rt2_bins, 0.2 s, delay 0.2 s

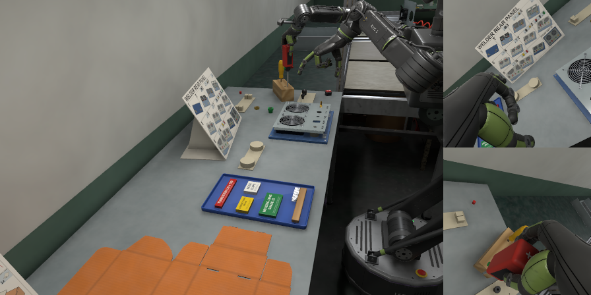R 627 -263 275, -1 -1 -100, 61 -79 0, 36, tips 15 22 124, 23 72 125, 5 72 125, -10 43 56, -22 42 51. L 403 266 330, -1 -1 -100, -100 1 1, 61, tips 14 -6 125, 19 -31 88, 4 -132 119, -9 -33 68, -19 -34 62. Base. Camera 315 1497 690, 33 -82 -47, -94 -34 -7

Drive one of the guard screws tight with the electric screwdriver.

0 116 164 127 128 128 150 201 128 128 128 128 128 128 128 128 128 128 128 128 128 128 128 128 128 128 128 128 128 93 128 128 128 128 128 128 128 128 128 128 128 128 128 128 128 128 128 128
